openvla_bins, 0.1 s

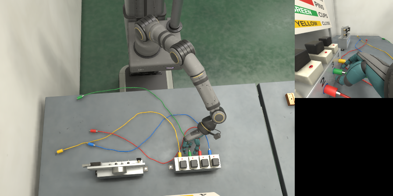R 194 247 1229, -3 93 37, -100 -5 2, 17, tips 12 19 104, 13 60 106, 5 37 60. Base. Camera 1282, 0 -37 -93

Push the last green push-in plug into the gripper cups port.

128 111 126 128 128 128 54 128 128 128 128 128 128 128 128 128 128 128 128
